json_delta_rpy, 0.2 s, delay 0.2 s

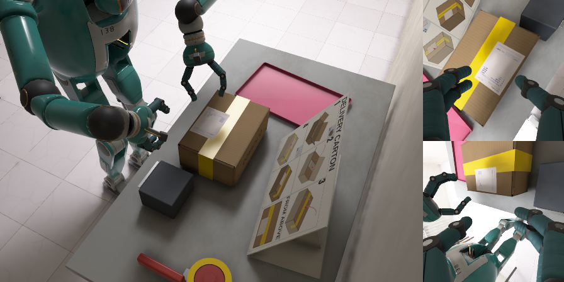R 546 -247 245, -9 69 -72, 13 -70 -70, 62, tips 0 -41 145, 12 39 147, -12 39 147. L 541 -40 195, 46 -26 -85, -75 -62 -22, 64, tips 0 41 146, 12 -40 147, -12 -40 147. Base. Camera 1046 -704 993, -38 51 -77, 81 59 0

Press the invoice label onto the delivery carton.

{"right": {"position": {"x": 0.0, "y": -0.3, "z": 0.4}, "grip": 0.55}, "left": {"position": {"x": -24.2, "y": 41.4, "z": 8.6}, "rotation": {"roll": 0.2, "pitch": -0.2, "yaw": 0.0}, "grip": 0.56}}
